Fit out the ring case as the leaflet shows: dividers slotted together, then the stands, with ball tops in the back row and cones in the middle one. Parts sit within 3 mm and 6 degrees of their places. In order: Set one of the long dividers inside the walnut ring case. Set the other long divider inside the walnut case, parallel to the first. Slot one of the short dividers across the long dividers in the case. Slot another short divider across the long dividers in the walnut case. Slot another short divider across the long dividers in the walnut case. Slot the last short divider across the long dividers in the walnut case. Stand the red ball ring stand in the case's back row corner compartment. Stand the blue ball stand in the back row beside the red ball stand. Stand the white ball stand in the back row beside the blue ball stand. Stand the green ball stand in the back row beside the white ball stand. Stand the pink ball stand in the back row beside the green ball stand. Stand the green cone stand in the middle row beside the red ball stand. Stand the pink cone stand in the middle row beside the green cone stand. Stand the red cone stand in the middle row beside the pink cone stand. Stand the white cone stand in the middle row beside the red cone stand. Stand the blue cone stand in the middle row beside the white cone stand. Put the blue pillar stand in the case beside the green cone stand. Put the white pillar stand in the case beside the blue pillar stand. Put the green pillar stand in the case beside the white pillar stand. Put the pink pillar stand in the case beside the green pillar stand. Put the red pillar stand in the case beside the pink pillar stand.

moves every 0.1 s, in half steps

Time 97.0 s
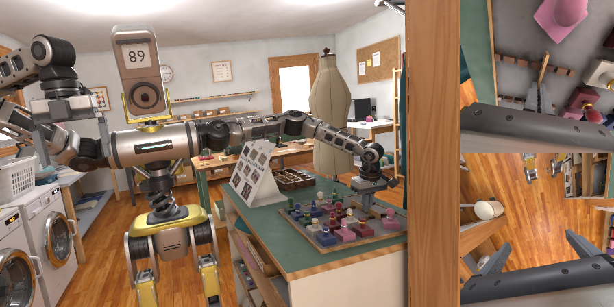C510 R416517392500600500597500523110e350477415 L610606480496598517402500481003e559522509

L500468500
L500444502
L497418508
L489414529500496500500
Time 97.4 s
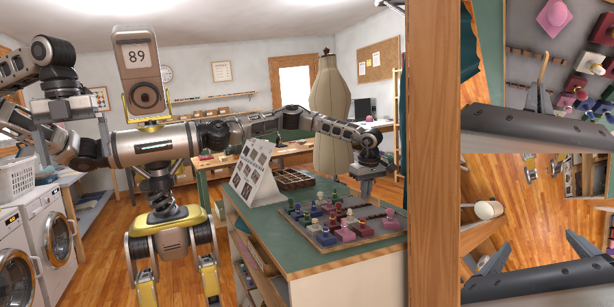C510 R416517392500600500597500523110e350477415 L610592482497598517402500481003e557517513

L480432560500488500500
L473458579500478500500e469448556
L473480581502470502500e468462550
L474494577502466502500e474472538
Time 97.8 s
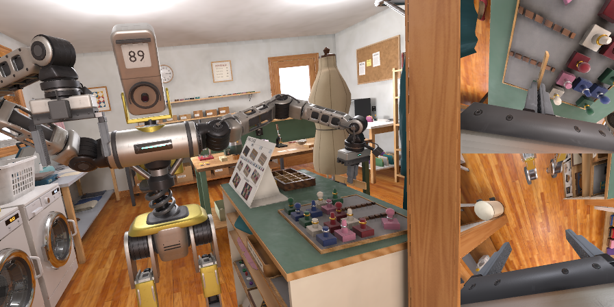C510 R416517392500600500597500523110e350477415 L604584498493598517407500463003e551506524

L474500573502464502500
L474500571502462500500
L476500571502464500500
L476498571502464502500
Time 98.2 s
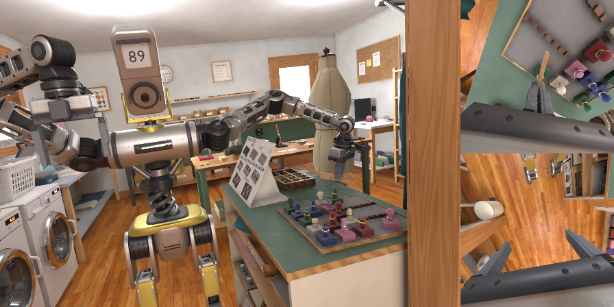C510 R416517392500600500597500523110e350477415 L599584514488598515421500438003e545500531

L475498569502464502500
L475500569502464502500
L477500569502464502500
L477500569502464500500e477498527
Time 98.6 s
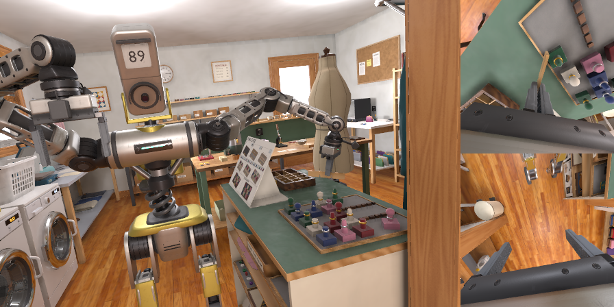C510 R416517392500600500597500523110e350477415 L593583530483598512442500419003e540497536

L476500571502464500500
L474500571502464502500
L477500569500464502500
L477500569500464502500
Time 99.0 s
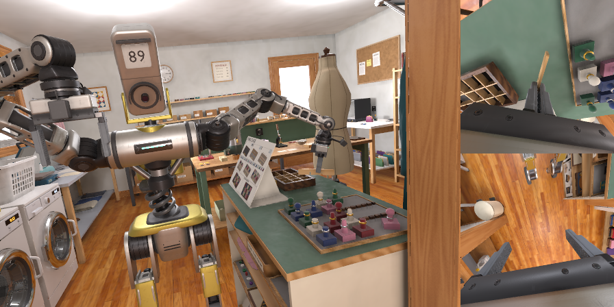C510 R416517392500600500597500523110e350477415 L588584546479598507467500406003e536497542

L477498569502464502500
L477498569502464502500
L475500569502464502500
L477500569500464500500
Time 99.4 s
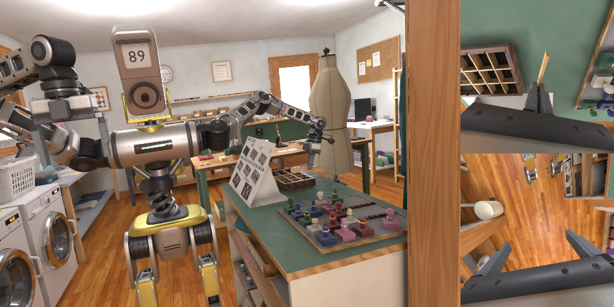C510 R416517392500600500597500523110e350477415 L583583561476597501495500400003e532499546

L477500569500464500500
L474500573502466502500
L473500581502470502500
L476500575500478500500
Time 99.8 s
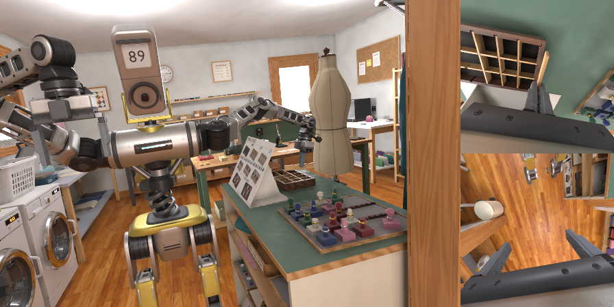C510 R416517392500600500597500523110e350477415 L577583578476597495520500402003e530505550

L481500558500488500500
L488500535
L496500514
hold
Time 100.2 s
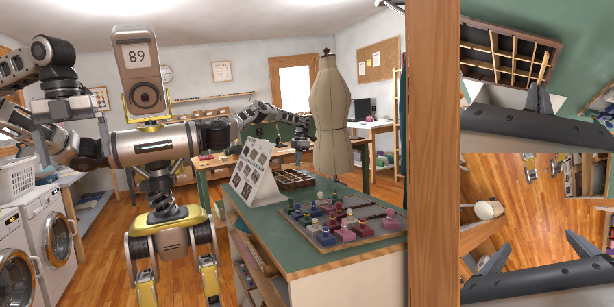C510 R416517392500600500597500523110e350477415 L575583584476597494523500403003e529509551

hold
B496500500
B486500500
B471500500
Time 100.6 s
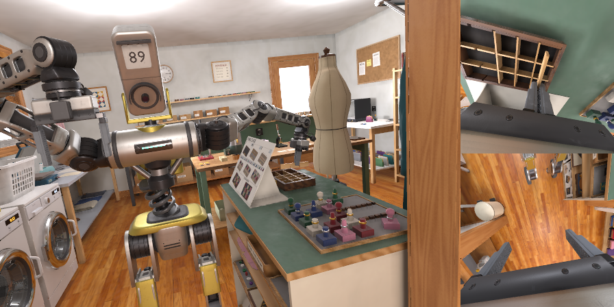C510 R415518395500600500597500523110e349477418 L574583588476597495522501403003e529509554

B457500500
B448500500
B444500500
B446500499
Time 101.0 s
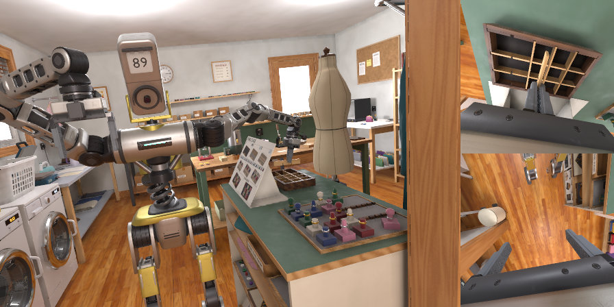C510 R410517418500600500597500523110e344477439 L569583611476597495523500403003e524509575

B451500499
B461500500
B475500500
B490500500
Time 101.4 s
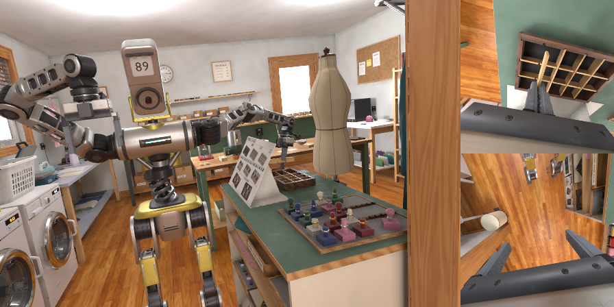C510 R406517434500600500597500523110e340477456 L565584626476597494522500403003e520509592

hold
hold
hold
hold
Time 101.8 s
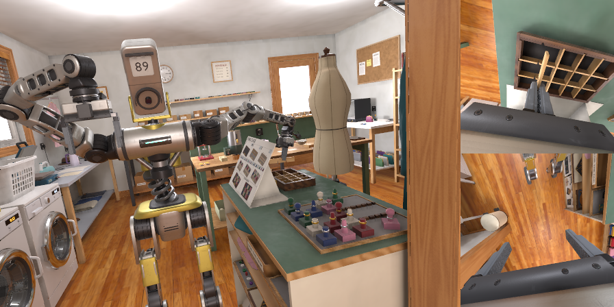C510 R406517432500600500597500523110e340477456 L566583625476597495522500403003e520509592

hold
hold
L497512504
L497526508
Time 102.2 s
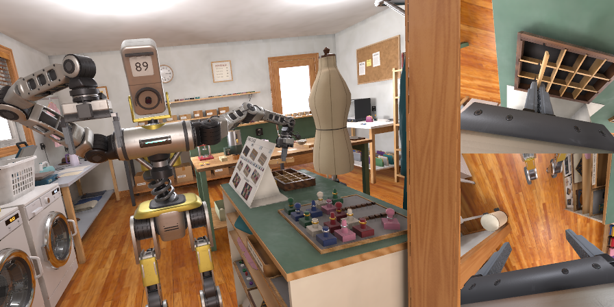C510 R406517433500600500597500523110e340477456 L565585626476597495523500403003e520510592

L499542506
L500550502
L500540500500500500500
L500524500
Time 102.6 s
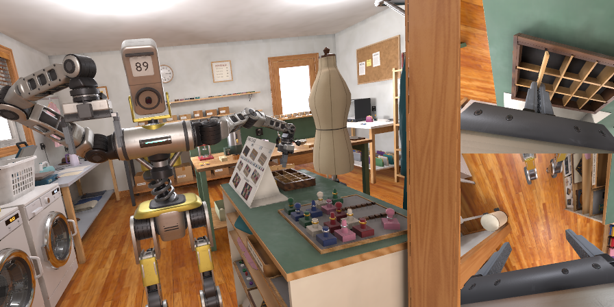C510 R406517433500600500597500523110e340477456 L565594626476597494523500403003e521516592

L500512502
hold
hold
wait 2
L498502498
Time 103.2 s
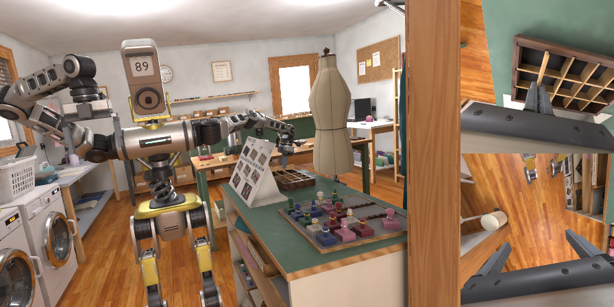C510 R406517433500600500597500523110e340477456 L565595626476597494522500403003e521518592

L498506498
L498508498500498500500
L500510498
L500510500
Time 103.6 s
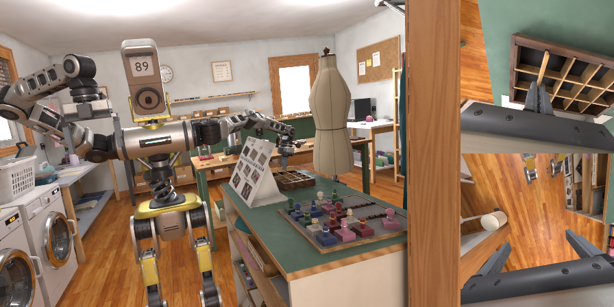C510 R406517433500600500597500523110e340477456 L565597626476597494523500403003e521518593

L502510500e499518504
L504512501
L502512500
L500510500
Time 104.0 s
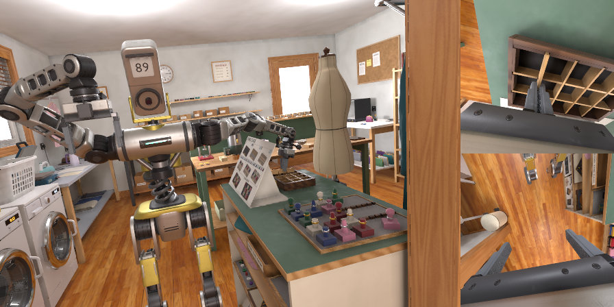C510 R406517433500600500597500523110e340478456 L565600626476597494523500403003e521521593

L498510502501500494500
L498510502502500490500
L498510500504500490500
L498510500503500494500
